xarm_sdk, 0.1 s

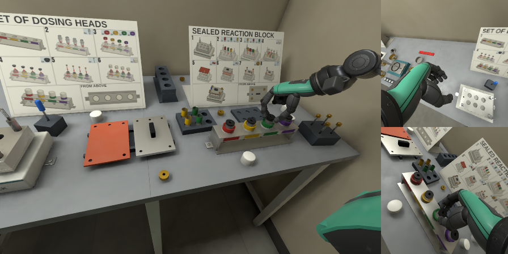R 421 -466 103, 0 0 -100, 95 30 0, 19, tips 15 30 124, 24 64 125, 6 65 124, -10 42 56, -22 42 51. L 615 380 337, -5 -36 -93, -84 -48 23, 44, tips 15 -17 124, 21 -76 125, 4 -76 125, -12 -76 122, -28 -78 110. Base. Head -26 30. Camera 182 -40 390, 64 -38 -67, -43 -90 10
right.set_servo_cartesian([421.3, -466.3, 102.8, 179.8, 0.1, 107.7])
right.set_gripper_position(170)
right.move_thumb(14.9, 30.4, 123.8)
right.move_index(23.9, 64.4, 124.9)
right.move_middle(6.1, 64.9, 124.4)
right.move_ring(-10.3, 42.2, 56.2)
right.move_little(-21.9, 41.5, 50.9)
left.set_servo_cartesian([615.4, 380.5, 336.6, 165.9, -16.2, -56.1])
left.set_gripper_position(387)
left.move_thumb(15.0, -17.3, 124.4)
left.move_index(21.2, -76.1, 125.2)
left.move_middle(3.7, -76.0, 125.2)
left.move_ring(-12.5, -76.3, 121.6)
left.move_little(-27.6, -78.3, 109.6)
base.move(0.0, 0.0, 0.0)
head.move(-25.9, 30.1)

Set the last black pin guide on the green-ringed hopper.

right.set_servo_cartesian([421.6, -466.3, 99.4, 179.8, 0.1, 107.7])
right.set_gripper_position(42)
right.move_thumb(16.0, 40.3, 121.6)
right.move_index(22.9, 59.0, 123.3)
right.move_middle(6.1, 59.9, 123.0)
right.move_ring(-10.5, 42.4, 56.1)
right.move_little(-21.3, 41.7, 51.4)
left.set_gripper_position(386)
left.move_thumb(14.9, -16.5, 124.6)
left.move_ring(-12.4, -76.5, 121.6)
left.move_little(-27.6, -78.5, 109.6)
